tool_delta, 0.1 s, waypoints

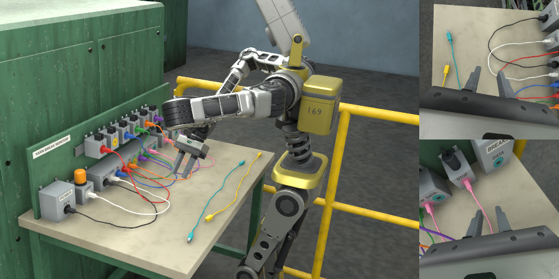R -35 733 1806, -45 81 38, 65 0 76, 29. L -64 680 1330, -37 81 -46, -78 0 62, 37. Base. Camera 809, 2 38 92, 100 -6 0

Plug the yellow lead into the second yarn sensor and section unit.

R422556443466500544500 L477436532518500475500 B500500500
